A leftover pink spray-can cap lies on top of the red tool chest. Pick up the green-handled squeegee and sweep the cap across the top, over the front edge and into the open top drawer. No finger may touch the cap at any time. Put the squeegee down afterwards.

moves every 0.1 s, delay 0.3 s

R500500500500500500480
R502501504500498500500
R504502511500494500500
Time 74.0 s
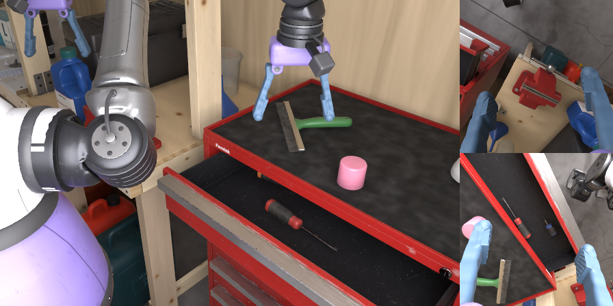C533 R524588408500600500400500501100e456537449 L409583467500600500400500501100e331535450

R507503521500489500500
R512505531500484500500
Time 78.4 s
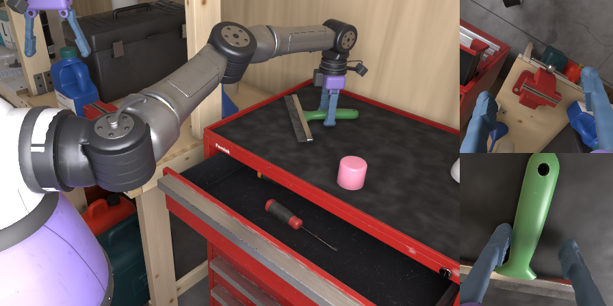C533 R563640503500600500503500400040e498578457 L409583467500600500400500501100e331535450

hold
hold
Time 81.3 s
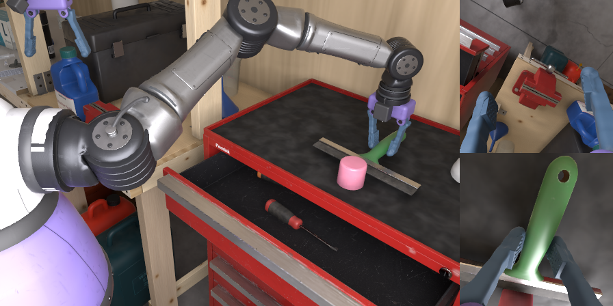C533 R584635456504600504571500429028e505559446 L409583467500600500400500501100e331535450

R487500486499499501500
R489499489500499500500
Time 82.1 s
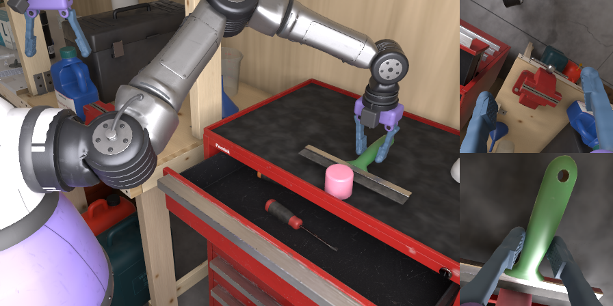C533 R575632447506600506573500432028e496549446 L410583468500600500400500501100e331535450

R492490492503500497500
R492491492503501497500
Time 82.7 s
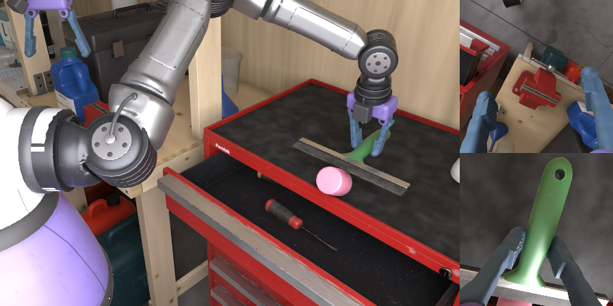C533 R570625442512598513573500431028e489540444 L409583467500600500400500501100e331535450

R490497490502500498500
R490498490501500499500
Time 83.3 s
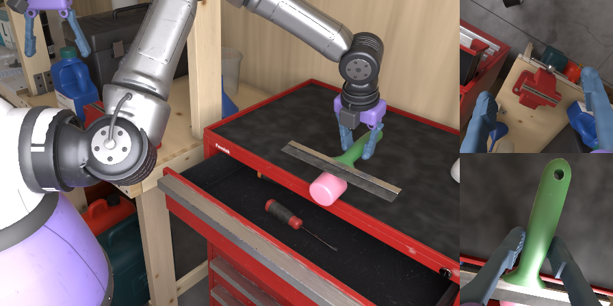C533 R563622435517597518573500431028e484532439 L409583467500600500400500501100e331535450

R498493498e496498499
Re499500500
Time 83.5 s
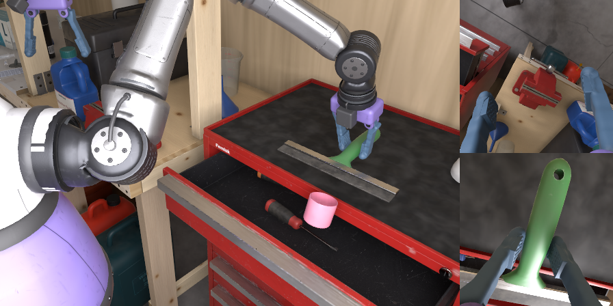C533 R562620434517597518573500431028e482531438 L409583467500600500400500501100e331535450

hold
hold
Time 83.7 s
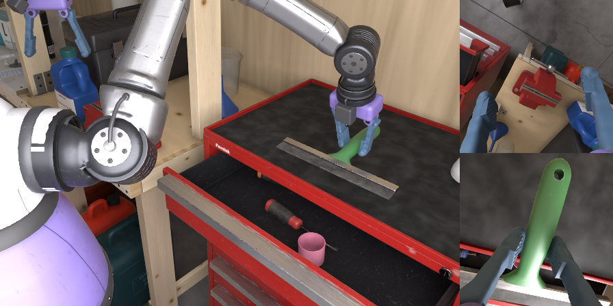C533 R561618433517597518573500431028e481530437 L409583467500600500400500501100e331535450

R503503503
R506508507499500501500
R511514512498500502500
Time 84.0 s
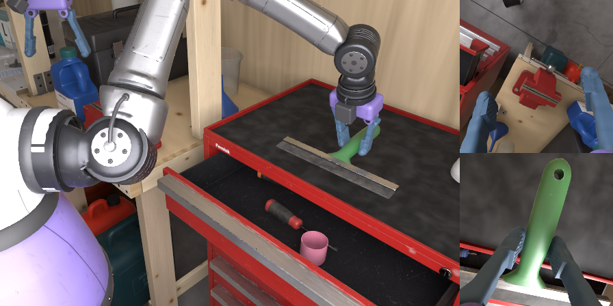C533 R561618433517597518573500431028e481530438 L409583467500600500400500501100e331535450

R516518516498500502500
R518521518498500502500
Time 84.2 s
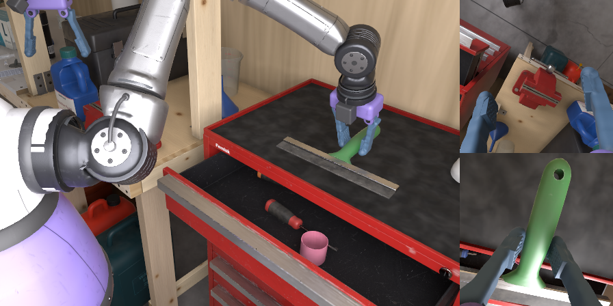C533 R562619434517597518573500431028e483532439 L409583467500600500400500501100e331535450

R517522517498500502500
R513520513498500501500
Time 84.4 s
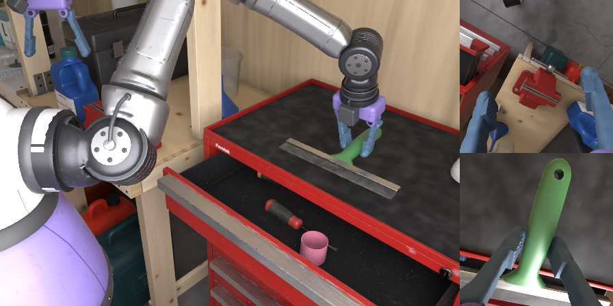C533 R565623437515598516573500431028e487536441 L409583467500600500400500501100e331535450

R508517509499500501500
R504515505
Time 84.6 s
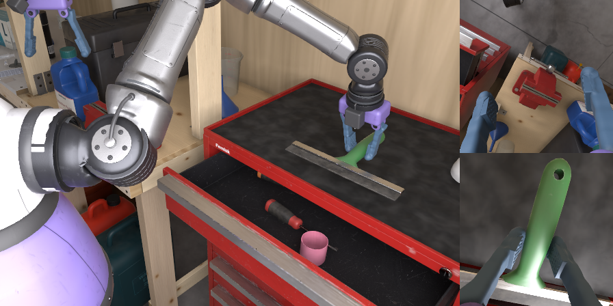C533 R569628441513598514573500431028e491541443 L409583467500600500400500501100e331535450

R502514502
R501512501
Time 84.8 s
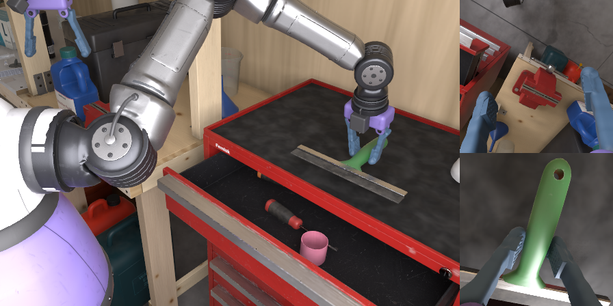C533 R572633444512598513573500431028e494544444 L409583468500600500400500501100e331535450

R500510501500500500540
R500506500500500500540
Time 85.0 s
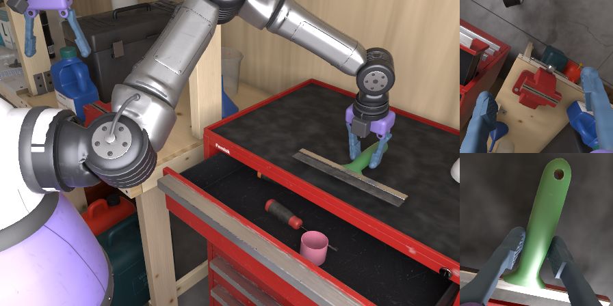C533 R572636445511599513573500431028e495546445 L409583467500600500400500501100e331535450

R500502499500500500540
R500500500500500500530
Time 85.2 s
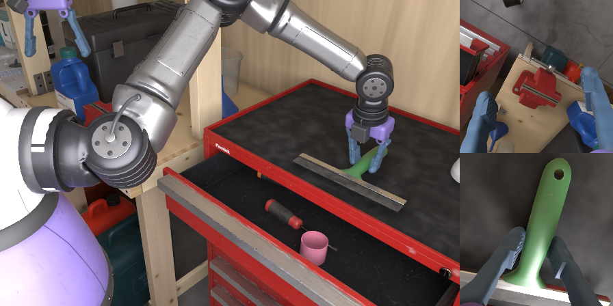C533 R572639445512598513573501431028e496547445 L409583467500600500400500501100e331535450

R500500500
hold
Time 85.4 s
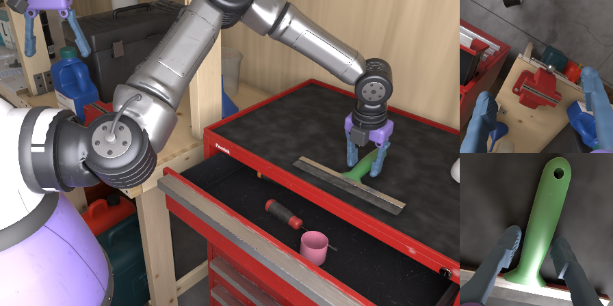C533 R573640445512598513573500431063e496547445 L409583467500600500400500501100e331535450

hold
hold
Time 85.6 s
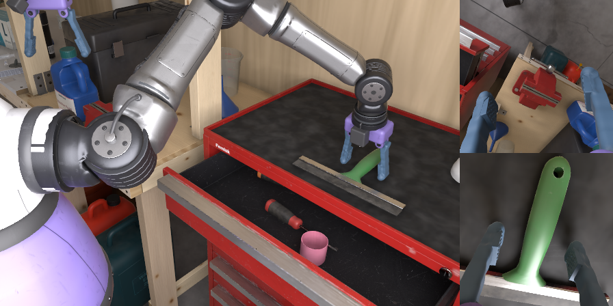C533 R573640445512598513573500431080e496547445 L409583467500600500400500501100e331535450

R500492500
R500483500
R500470500
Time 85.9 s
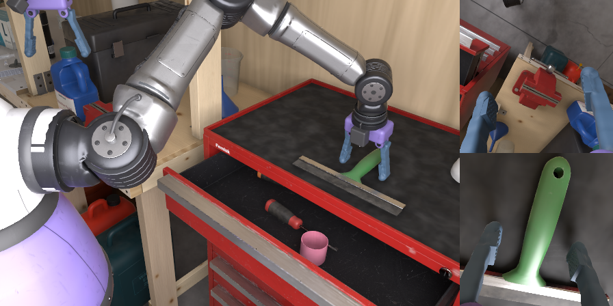C533 R572640445512598513573500431080e496547445 L409583467500600500400500501100e331535450

R500461500
R500457500
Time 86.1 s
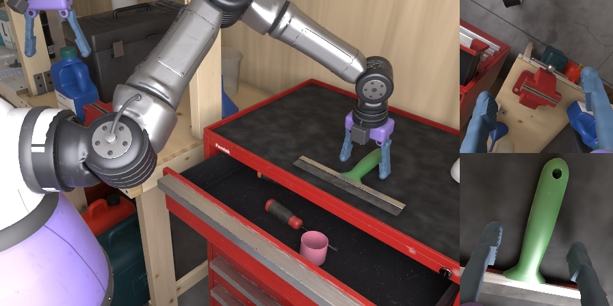C533 R573636445512598513573500431080e495546444 L409583467500600500400500501100e331535450

R500458500499500500500
R500468500
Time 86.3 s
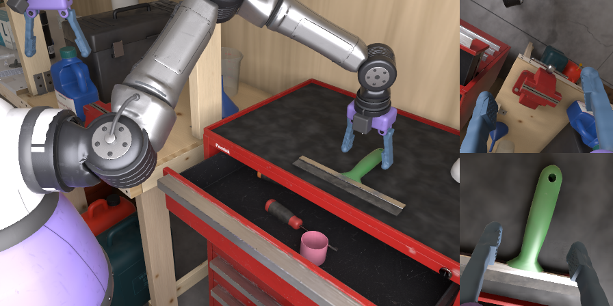C533 R573627445512598513573500431080e492542444 L409583467500600500400500501100e331535450

R500479500
R500490500
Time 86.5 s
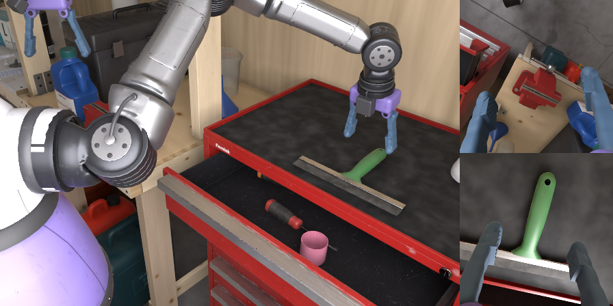C533 R573618445512598512573500431080e490540443 L409583467500600500400500501100e331535450

hold
hold
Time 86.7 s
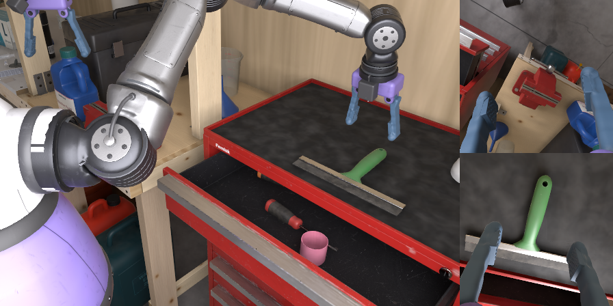C533 R573613445512599512573500431080e489538442 L409583467500600500400500501100e331535450

hold
hold
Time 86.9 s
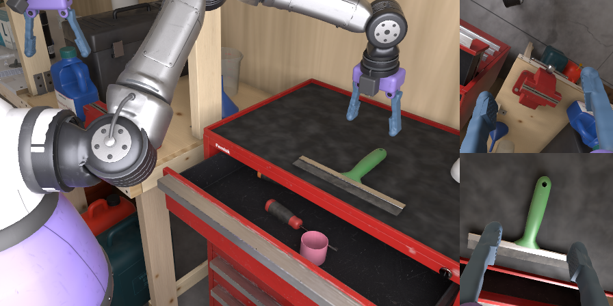C533 R572612445512599512573500431080e488538442 L409583467500600500400500501100e331535450

hold
hold
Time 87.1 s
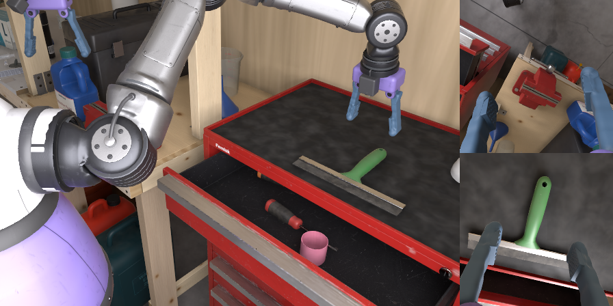C533 R572612445512599512573500431080e488538442 L409583467500600500400500501100e331535450

hold
hold
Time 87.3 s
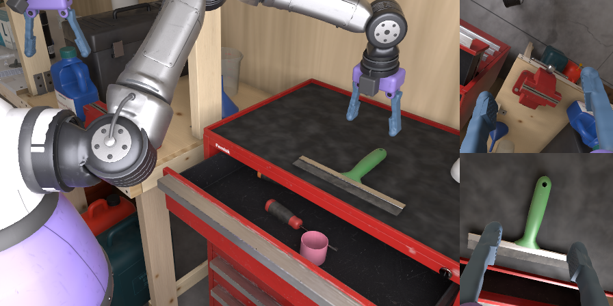C533 R572612445512599512573500431080e488538442 L409583467500600500400500501100e331535450

hold
hold
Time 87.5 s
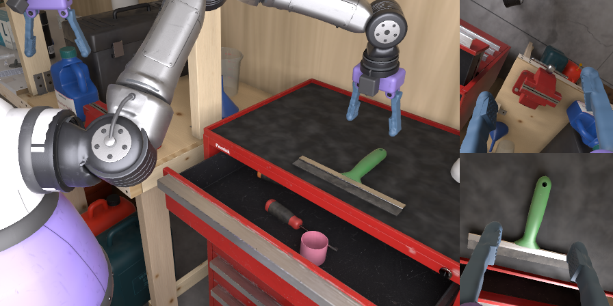C533 R572612445512599512573500431080e488538442 L409583467500600500400500501100e331535450

done
